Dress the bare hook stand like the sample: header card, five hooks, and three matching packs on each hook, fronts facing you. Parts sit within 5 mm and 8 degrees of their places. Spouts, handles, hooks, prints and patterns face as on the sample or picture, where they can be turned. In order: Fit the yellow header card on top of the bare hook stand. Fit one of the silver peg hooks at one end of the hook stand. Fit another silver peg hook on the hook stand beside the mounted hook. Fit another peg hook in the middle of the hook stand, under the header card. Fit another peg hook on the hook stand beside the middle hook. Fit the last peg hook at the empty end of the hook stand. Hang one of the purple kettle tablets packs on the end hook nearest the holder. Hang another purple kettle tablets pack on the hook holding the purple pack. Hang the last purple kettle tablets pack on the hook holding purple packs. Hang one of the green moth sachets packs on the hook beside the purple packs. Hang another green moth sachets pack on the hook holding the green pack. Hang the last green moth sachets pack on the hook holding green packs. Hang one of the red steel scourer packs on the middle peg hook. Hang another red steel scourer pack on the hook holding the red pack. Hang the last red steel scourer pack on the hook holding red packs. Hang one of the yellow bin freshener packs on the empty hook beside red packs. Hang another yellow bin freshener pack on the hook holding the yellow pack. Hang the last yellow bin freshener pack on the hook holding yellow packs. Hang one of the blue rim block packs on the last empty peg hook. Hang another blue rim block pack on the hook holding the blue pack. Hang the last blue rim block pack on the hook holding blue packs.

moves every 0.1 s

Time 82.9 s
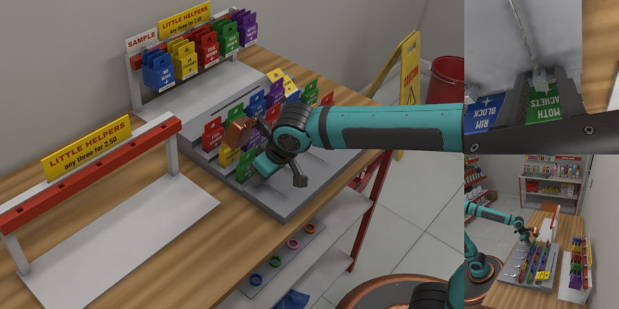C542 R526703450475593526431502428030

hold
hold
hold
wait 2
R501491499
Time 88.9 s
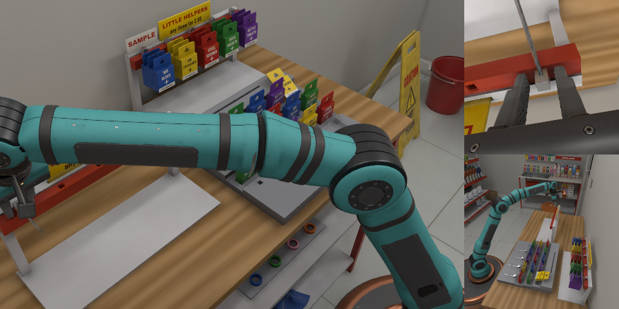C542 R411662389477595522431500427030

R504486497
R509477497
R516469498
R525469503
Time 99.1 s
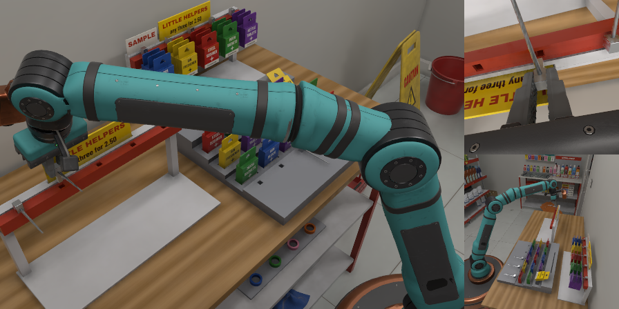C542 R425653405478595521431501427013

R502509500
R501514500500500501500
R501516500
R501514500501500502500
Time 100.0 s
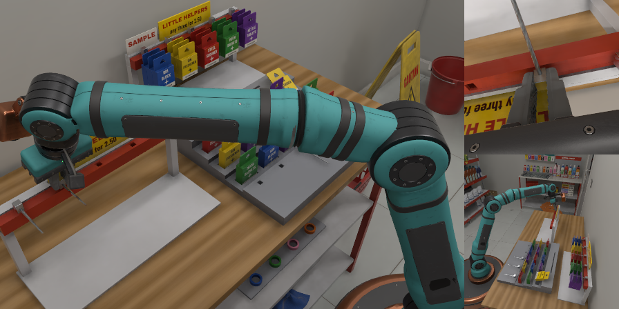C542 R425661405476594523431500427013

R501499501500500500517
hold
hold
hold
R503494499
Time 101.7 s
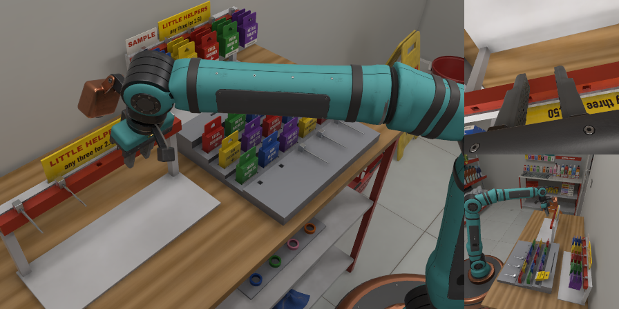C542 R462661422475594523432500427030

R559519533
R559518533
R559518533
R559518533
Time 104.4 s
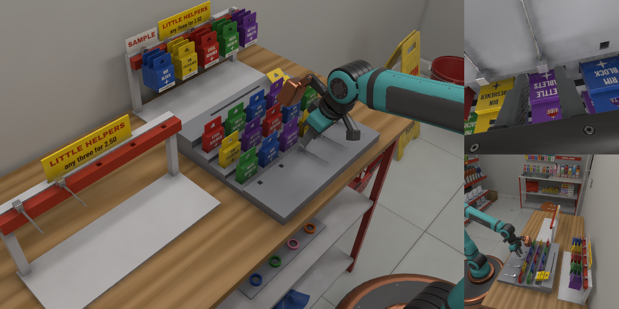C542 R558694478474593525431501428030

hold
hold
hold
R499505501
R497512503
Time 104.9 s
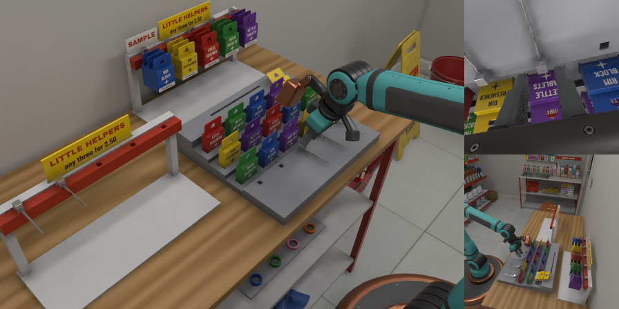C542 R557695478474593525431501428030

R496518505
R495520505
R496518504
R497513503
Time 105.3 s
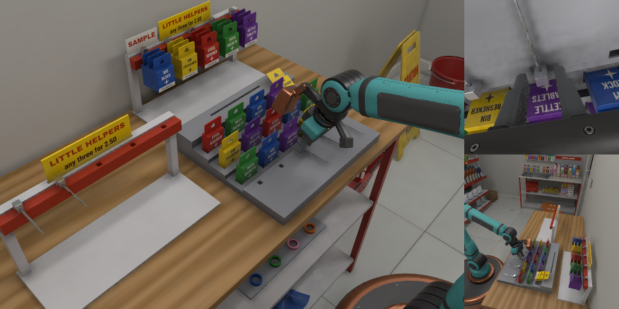C542 R555702480474593525431501428030

R499507502
R500502501500499501500
R500500500
R500499499500500500470
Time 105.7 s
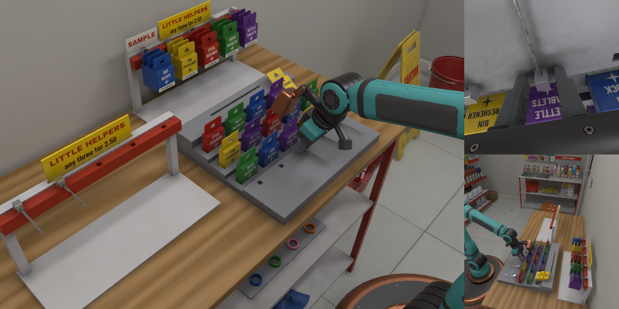C542 R555703481473593525431500427030

hold
R501499499500500500500
hold
hold
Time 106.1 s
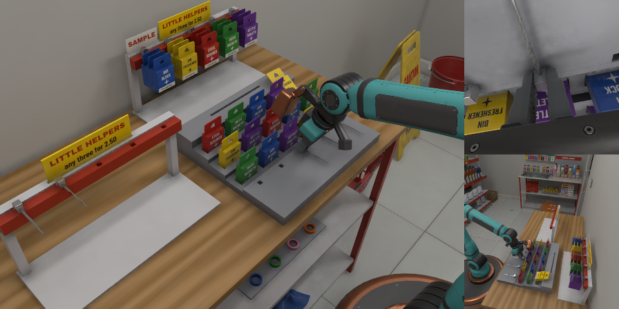C542 R555703480474593525431500427013

hold
R501491499
R501481499
R500466497
R496455494
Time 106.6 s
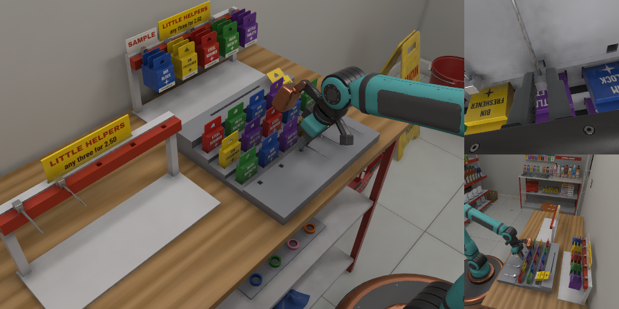C542 R555698480474593525431500427013

R486450489
R475451484
R462460479499500499500
R453468475
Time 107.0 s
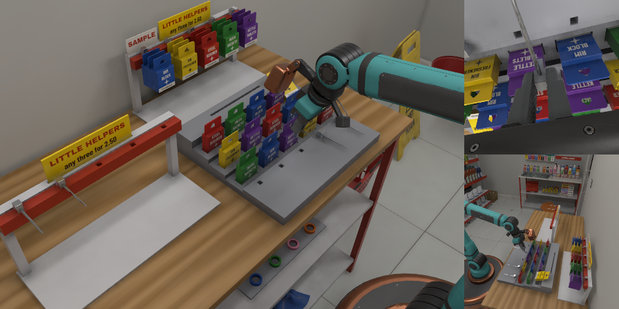C542 R547681475474593525431501427013

R447474473
R445477471
R443478471499500500500
R443479471
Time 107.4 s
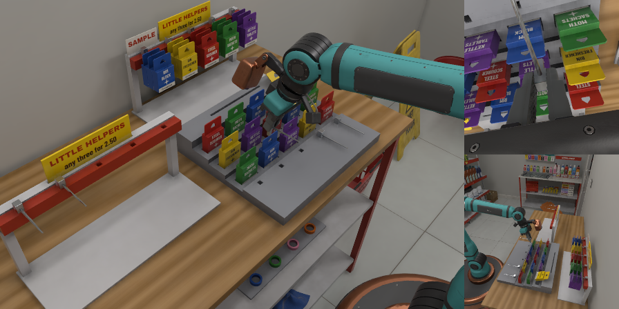C542 R528673465475594525431501428013

R443480472
R443480471499499500500
R443481471
R443482471498499500500
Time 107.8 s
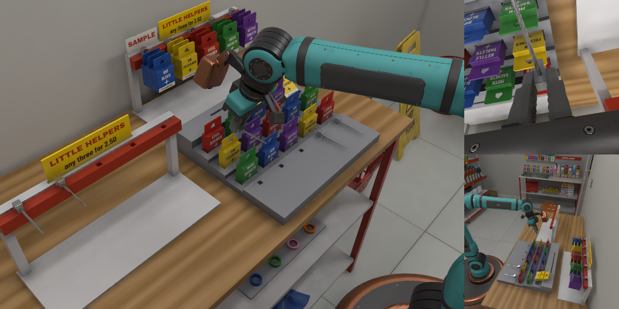C542 R508666455476594524431501427013

R443483471
R443483471499500500500
R443484471499500500500
R442485471
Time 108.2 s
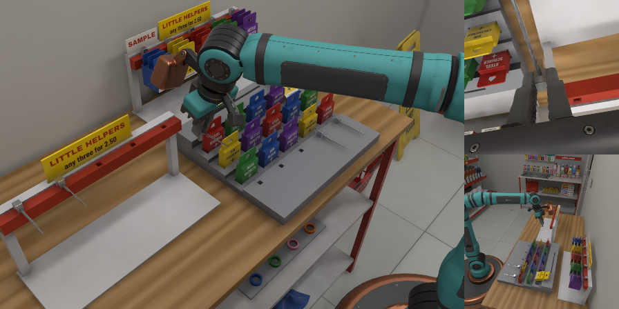C542 R488660445477595523431500427013

R442486471499500500500
R442487471499500499500
R443488471
R443490471
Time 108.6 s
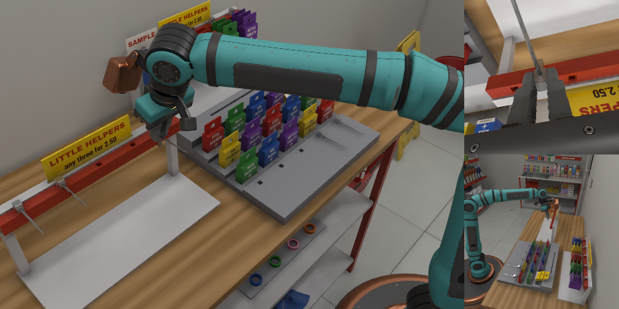C542 R467656434478595522431501427013

R445492472499499500500
R449494474
R456495478
R465497482499500500500
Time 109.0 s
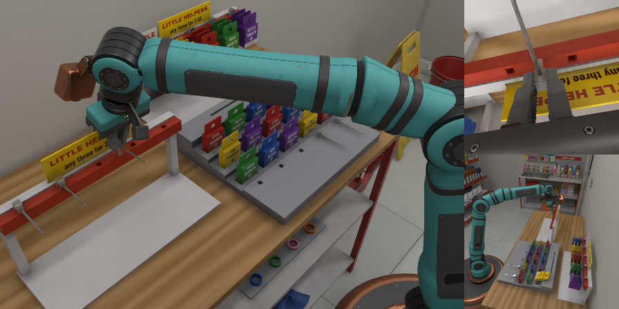C542 R448654424478595521432501427013

R475498487
R483499491
R491498496
hold
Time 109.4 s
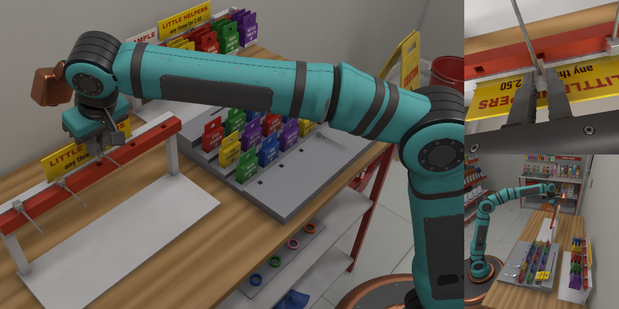C542 R440654420479596520432500427013

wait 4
R502499501
hold
R502498501
R502498501
hold
hold
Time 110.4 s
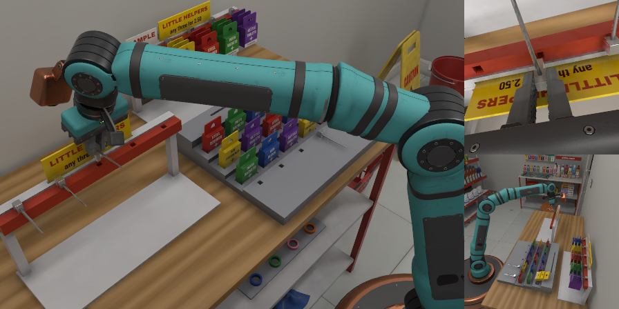C542 R440654420478596520432500427013

R501503501
R501508501
R502513501
R502516500501500501500
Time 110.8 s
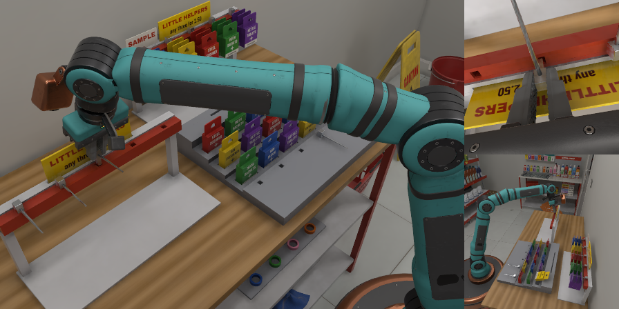C542 R440657421478596520432500427013

R502515500501500502500
R502514500
R502507500501500501500
hold
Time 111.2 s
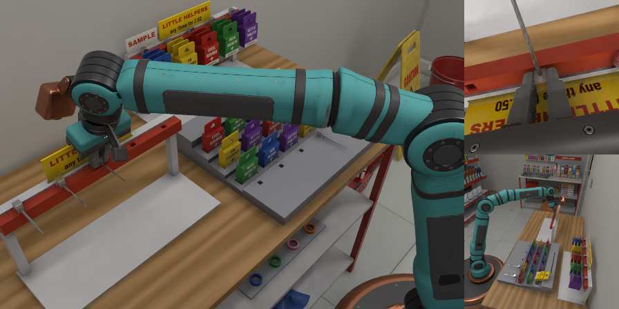C542 R440662420477595522432500427013

R502499500
hold
hold
R502499500500500500517
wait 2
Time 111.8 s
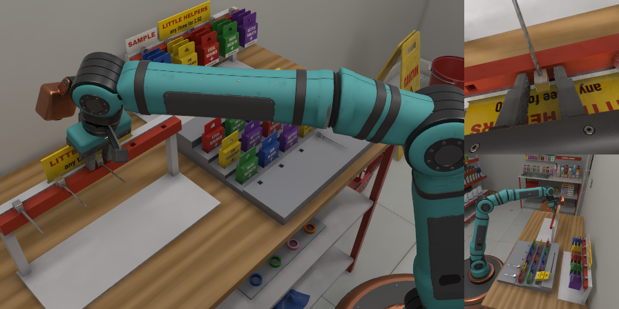C542 R440662420476595522432500427030

hold
R502494500
R504486498
R510477497
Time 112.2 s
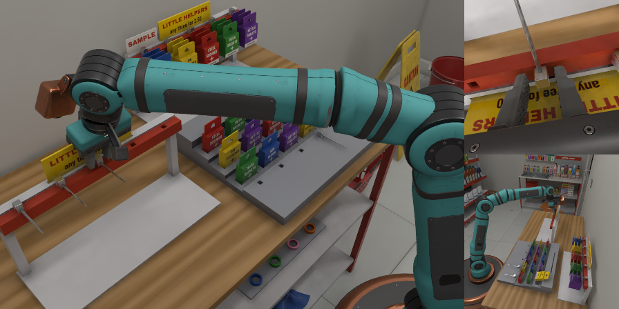C542 R441659420476595522432500427030

R517471498
R526474503
R535485512
R545499520
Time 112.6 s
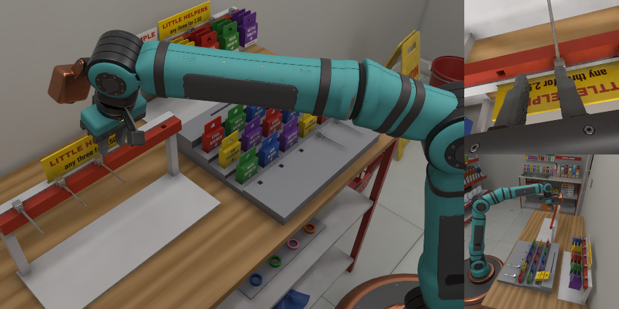C542 R450652422476595522432500427030

R553510527
R557516531
R558518533
R559518533501501500500
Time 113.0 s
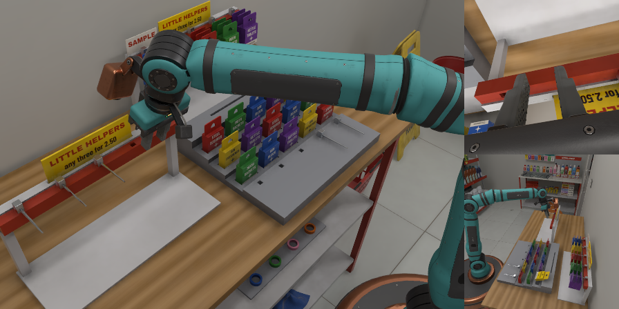C542 R469658433476595522432500427030

R559518533
R559519533
R558519533501500501500
R558519532
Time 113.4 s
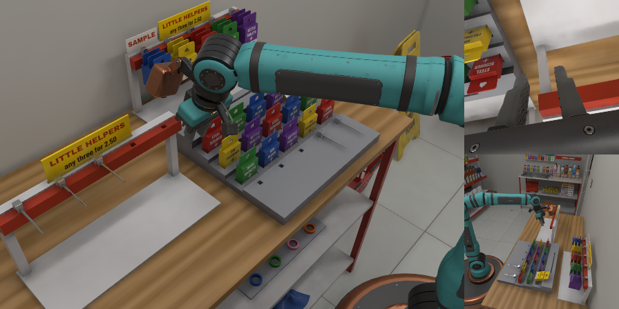C542 R490665445475594523431500427030

R559518532
R559518532
R559519532
R559519532
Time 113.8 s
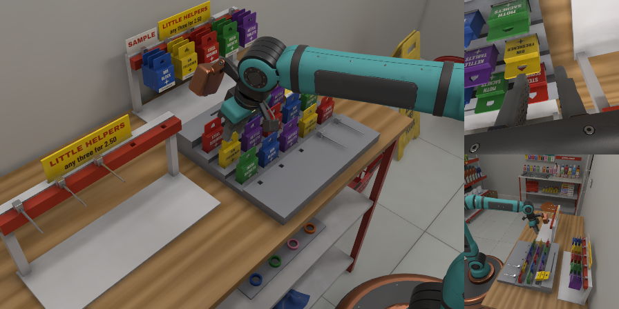C542 R510672457475594523432499427030

R558518532
R558518532501500500500
R558519532
R559519532
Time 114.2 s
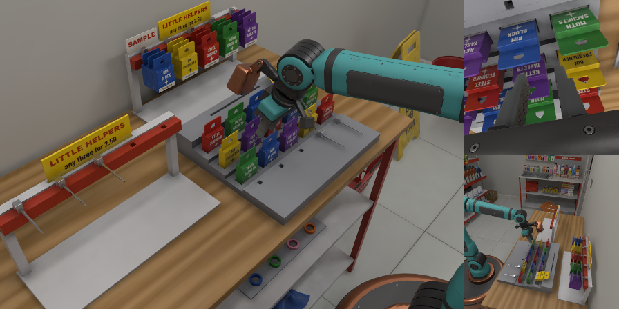C542 R531679469474594523432499427030

R558519533501501500500
R558518532
R558518532
R557518532502500499500
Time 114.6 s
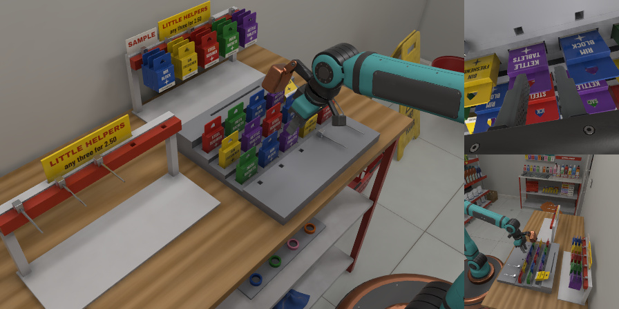C542 R551686481474594524431499427030

R555518531
R549516528
R542513523
R533509518
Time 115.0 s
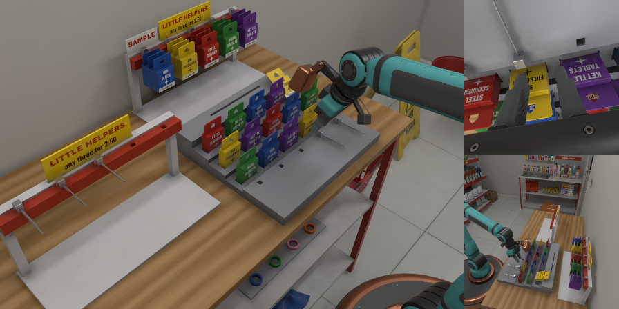C542 R567692491474593525431500427030

R524507513
R515504508
hold
hold
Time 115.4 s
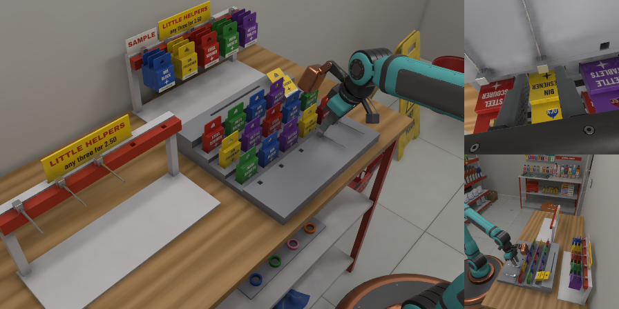C542 R572694494475594525431501427030

hold
R501499499500500501500
hold
hold
hold
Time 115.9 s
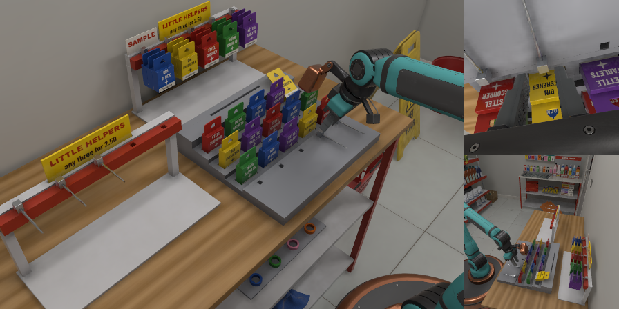C542 R572694493474593525431500427030

R498505501
R497511503
R495518505
R495520506
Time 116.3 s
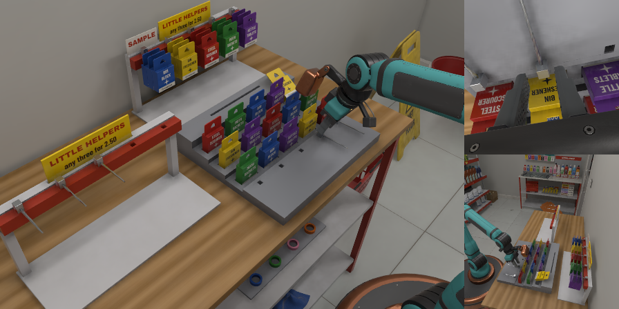C542 R571698495474593525431500427030

R495518504
R497513503
R498507501
hold
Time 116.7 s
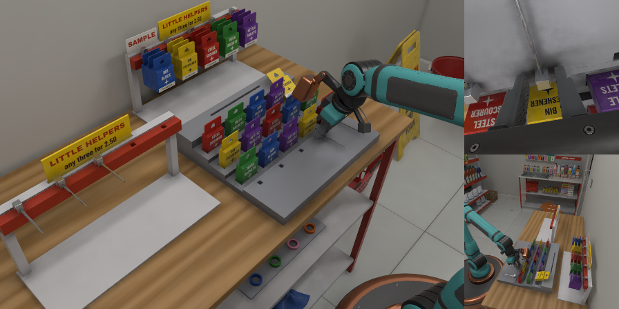C542 R570703496474593525431500427030

hold
R501499499500500500470
hold
hold
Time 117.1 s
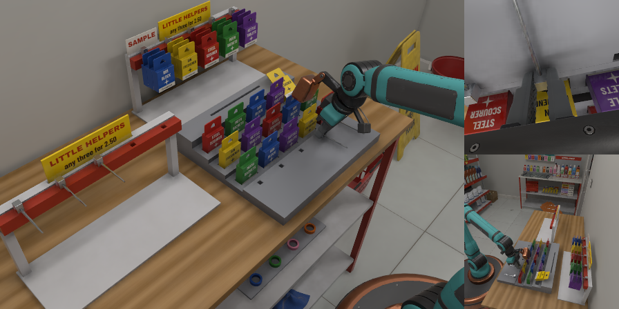C542 R570703496474593525431500427013

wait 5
R500499498
hold
hold
hold
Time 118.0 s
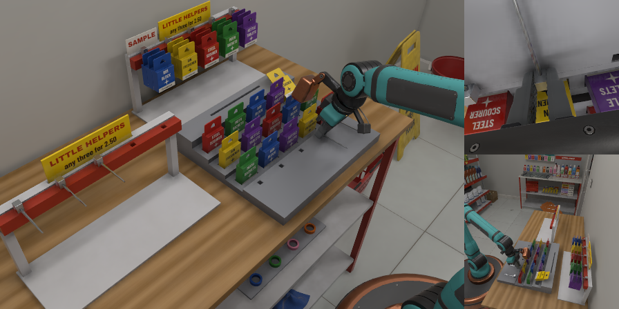C542 R569703496474593525431500427013

R501491499
R501481498
R500466497
R496455494
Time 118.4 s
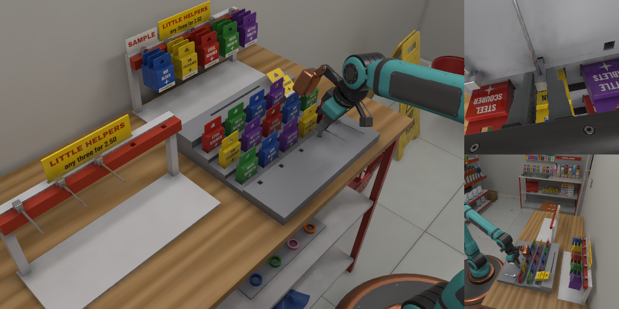C542 R569696495474593525431500427013

R486450489
R475451484
R462459479
R453468475499500499500
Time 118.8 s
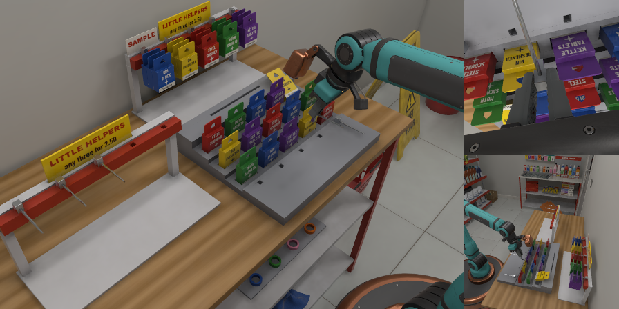C542 R560680489475593525431501427013

R447474473
R444477472
R444478471499500500500
R444479471
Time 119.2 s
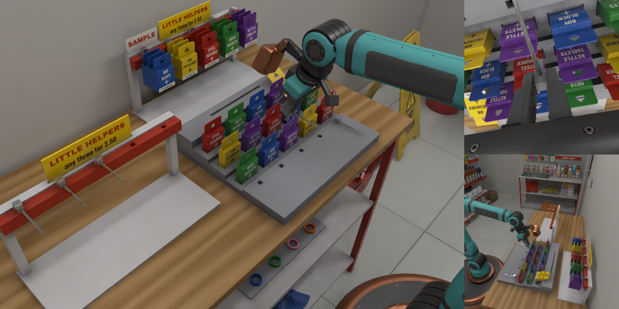C542 R540672479476594524431501428013

R443480471
R443481471499500500500
R443481471
R443482471498499500500
